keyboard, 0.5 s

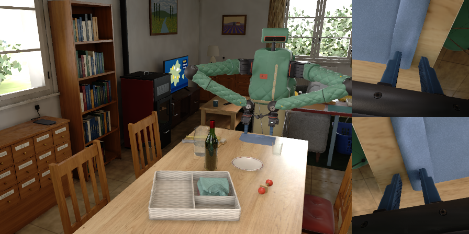R 545 786 2142, -1 100 -4, -38 -4 -92, 30. L 715 767 2064, 3 100 7, 38 -8 92, 30. Base. Camera 811, 0 30 95, 100 0 0

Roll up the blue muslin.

L> d3 w7 k5 j2
